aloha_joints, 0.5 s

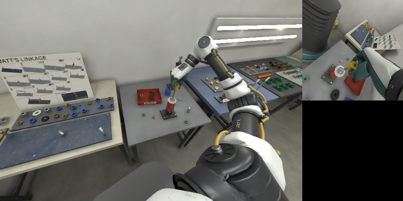R joints 33 72 98 114 -104 -61, 397 -421 267, 2 2 -100, 9 100 2, 11, tips 12 29 124, 15 64 124, 7 45 62, -10 43 56, -22 42 51. Torso joints 278. Base. Head -32 43. Camera 101 -47 636, 56 -39 -73, -53 -85 5
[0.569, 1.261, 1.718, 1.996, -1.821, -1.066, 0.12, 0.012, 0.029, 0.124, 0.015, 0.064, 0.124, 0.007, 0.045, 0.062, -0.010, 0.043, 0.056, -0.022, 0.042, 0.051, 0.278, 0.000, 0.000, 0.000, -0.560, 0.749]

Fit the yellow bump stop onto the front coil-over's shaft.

[0.539, 1.230, 1.689, 1.973, -1.818, -1.101, 0.00, 0.021, 0.068, 0.104, 0.023, 0.026, 0.104, 0.007, 0.045, 0.062, -0.010, 0.043, 0.056, -0.022, 0.042, 0.051, 0.278, 0.000, 0.000, 0.000, -0.558, 0.749]
